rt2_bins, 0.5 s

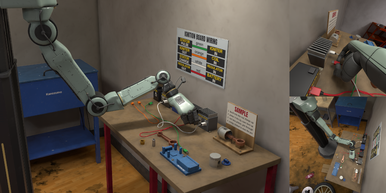R 737 -56 32, 34 7 -94, 24 -97 2, 0, tips 21 42 129, 25 69 132, 8 54 76, -13 51 67. Base. Camera 217 -1505 734, 18 92 -35, 98 -19 0

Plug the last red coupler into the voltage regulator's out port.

0 143 133 129 120 122 114 255 128 128 128 128 128 128 128 128 128 128 128 128 128 128 128
